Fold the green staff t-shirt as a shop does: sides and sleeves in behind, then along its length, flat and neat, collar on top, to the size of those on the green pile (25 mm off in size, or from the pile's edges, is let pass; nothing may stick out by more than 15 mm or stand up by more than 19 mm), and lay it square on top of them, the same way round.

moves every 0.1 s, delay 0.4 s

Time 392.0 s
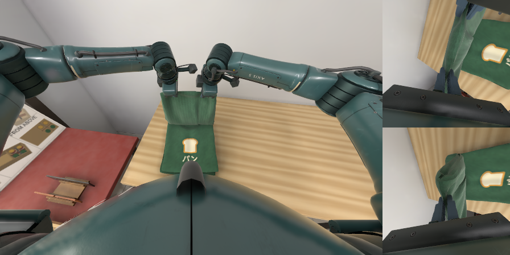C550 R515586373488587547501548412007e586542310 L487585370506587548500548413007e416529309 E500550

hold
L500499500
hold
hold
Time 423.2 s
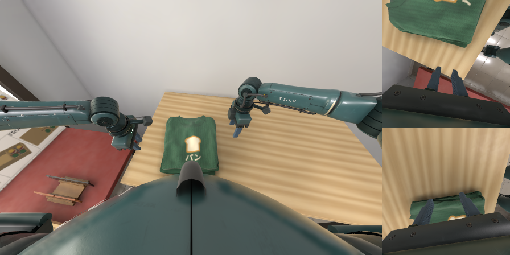C550 R551616345500600500500500400062e607548298 L451611320506598517500517402026e380537281 E500550

R484510495500500500496
R483511495500500500491
R482512494
R482513495500500500495
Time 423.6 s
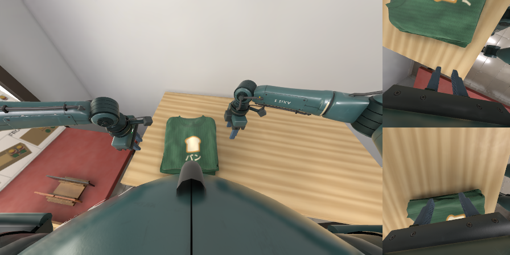C550 R547618344500600500500500400059e605549299 L451611320506598517500517402026e380537281 E500550

R484514495
R486515495500500500495
R489515496
R493515498
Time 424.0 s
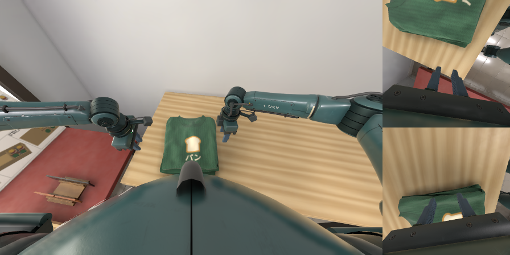C550 R540623342501600500500500400050e601551302 L451611320506598517500517402026e380537281 E500550

R496516498
R497516498
R498515499
R499514499
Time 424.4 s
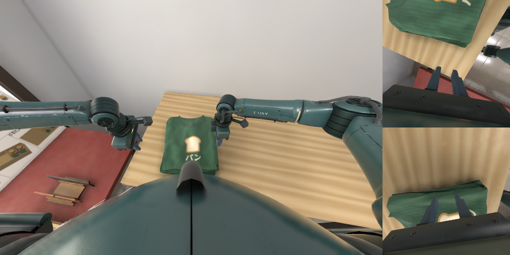C550 R533630340501600500500500400040e596555304 L451611320506598517500517402026e380537281 E500550

R499513499
R499512499
R500511499
R500510500
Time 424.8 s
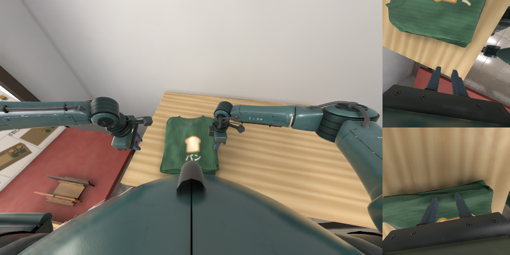C550 R532637339501600500500500400040e594559304 L451611320506598517500517402026e380537281 E500550

R500508500
R500506500
R500504500
hold
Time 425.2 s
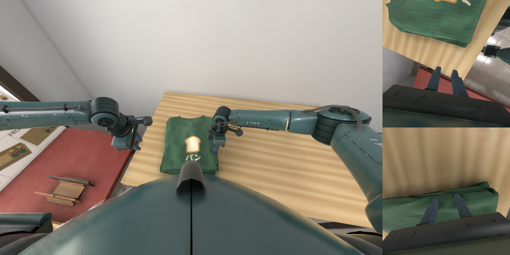C550 R532643339501600500500500400040e593562304 L451611320506598517500517402026e380537281 E500550

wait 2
R500499499
R500496499
R500493500
R500490500
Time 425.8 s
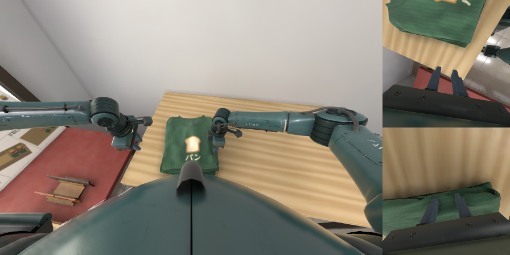C549 R532644339501600500500500400040e592563304 L451611320506598517500517402026e380537281 E500550

R501488500
R501487500
R501487499
R502488499
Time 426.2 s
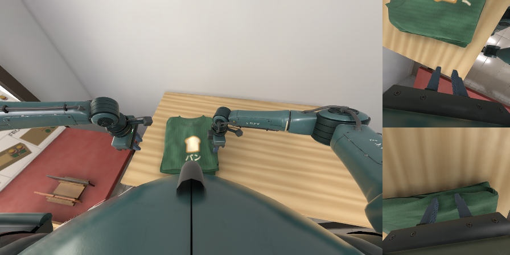C550 R532642339501600500500500400040e592562304 L451611320506598517500517402026e380537281 E500550

R503488497
R505489495
R509490491
R513491488
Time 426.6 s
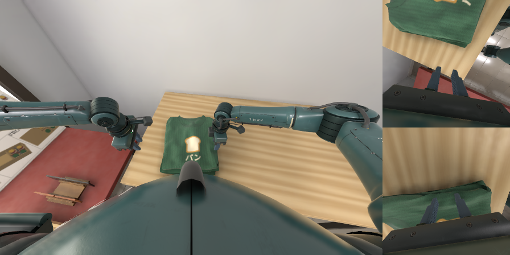C550 R532637338501600500500500400040e594559304 L451611320506598517500517402026e380537281 E500550

R515493486
R514494486
R512495488
R509497490
